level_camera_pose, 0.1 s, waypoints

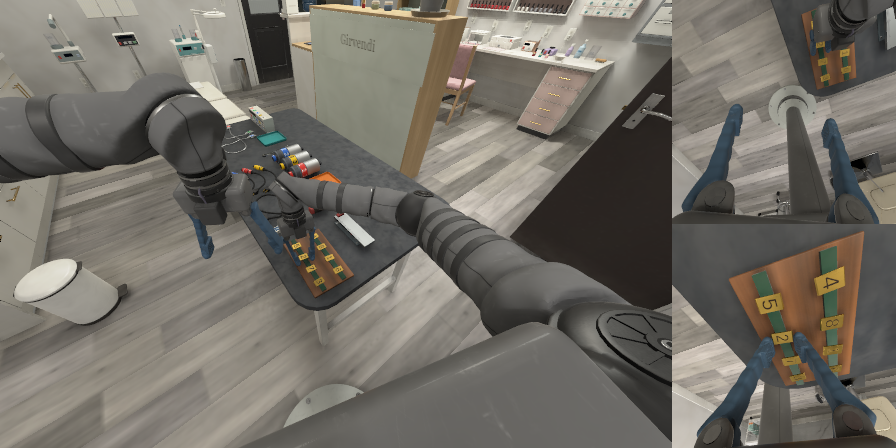R -105 621 419, 9 97 -20, 90 0 43, 31. L -186 364 270, 0 100 0, 100 0 8, 124. Camera 646, 0 74 68, 100 0 0
R474655355509597480590500543031 L453591318500600500600500508124

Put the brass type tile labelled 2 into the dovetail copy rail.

R474656355510597480590500543025
